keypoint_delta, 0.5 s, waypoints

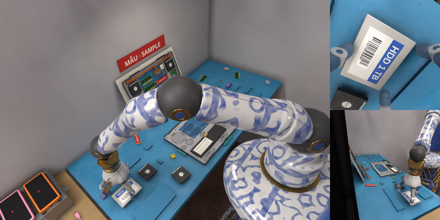R -249 748 409, 0 100 0, -74 0 68, 91, tips 0 -54 147, 46 27 147, -46 27 147. Base. Camera 775, -8 67 74, 99 12 0

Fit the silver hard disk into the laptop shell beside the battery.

R500502499482500518516499485t500512500i490494500m510494500 B500500500
